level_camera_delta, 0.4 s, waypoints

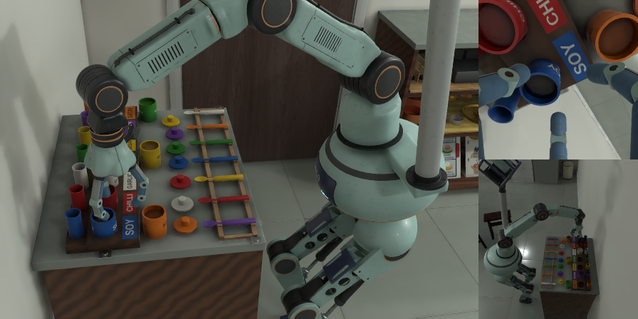R -224 681 814, 0 100 0, 63 0 -77, 62, tips 0 -39 146, 34 20 147, -33 20 147. Base. Camera 776, 2 57 82, 100 -4 0

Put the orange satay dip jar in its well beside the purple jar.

R569507516500500500499t500500500i500500500m499501500 B500500500
